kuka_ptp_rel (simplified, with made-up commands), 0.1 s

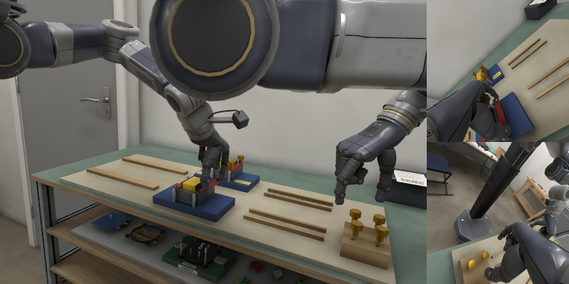R joints 69 89 -94 76 122 -105 -119, 382 -360 130, 0 0 -100, -65 76 0, 46, tips 15 5 124, 15 88 125, 6 44 74, -10 40 66, -22 39 59. L joints -2 97 -110 105 56 -84 113, 401 -54 88, -1 4 -100, -100 0 1, 43, tips 15 -7 125, 15 -84 126, 7 -45 63, -10 -42 56, -22 -41 51. Torso joints 561. Base. Camera -157 -336 329, 86 45 -23, 47 -88 4

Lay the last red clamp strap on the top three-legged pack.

R: GRIP(45.1)
L: PTP_REL {A1 0.51, A2 -0.15, A3 -0.36, A4 0.36, A5 -0.45, A6 0.30, A7 -0.07}
L: GRIP(28.2)
